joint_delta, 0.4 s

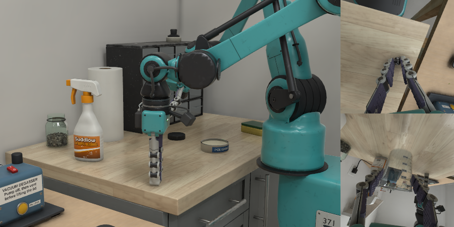R joints 115 19 141 49 103 -108, 49 -594 118, 76 -11 -64, 6 99 -9, 71. L joints -69 47 120 0 89 5, 260 -426 21, 0 -1 -100, 90 44 0, 16. Torso joints 166. Camera 1080 199 377, -80 -57 -20, -58 81 0

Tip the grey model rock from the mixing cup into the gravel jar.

R310421441424426450496 L503446389532470482495
